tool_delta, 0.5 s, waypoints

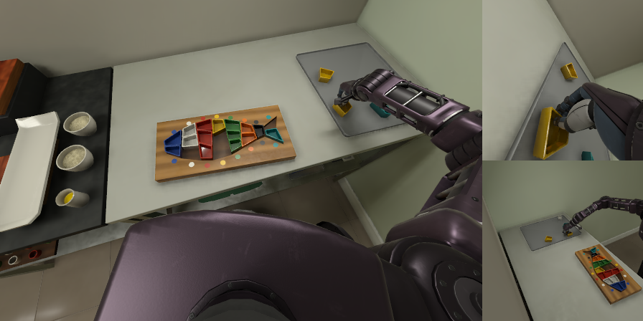R 387 474 461, 27 96 5, -2 -5 100, 0, tips 12 32 105, 20 43 106, 5 45 105, -8 34 55, -18 33 50. Base. Camera 503, 0 91 41, 100 0 0

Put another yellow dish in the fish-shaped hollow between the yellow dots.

R489501463t502516495i498493497m500493497r500500496l501500497
